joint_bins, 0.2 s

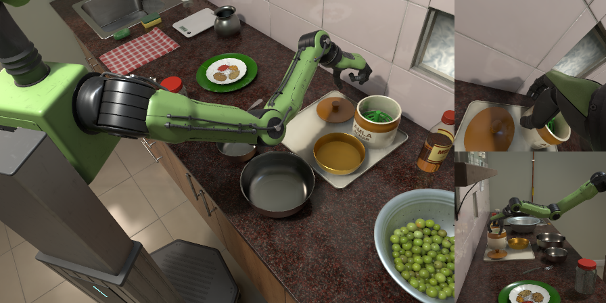R joints 35 39 70 -78 46, 587 -566 149, 6 -12 -99, 48 -87 13, 47, tips 15 16 124, 24 78 125, 6 78 125, -10 41 65. Torso joints 769. Base. Camera -327 -575 894, 58 31 -76, 31 -94 -15

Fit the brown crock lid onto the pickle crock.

123 117 119 143 123 126 128 128 128 128 128 128 128 128 128 128 128 128 128 128 128 128
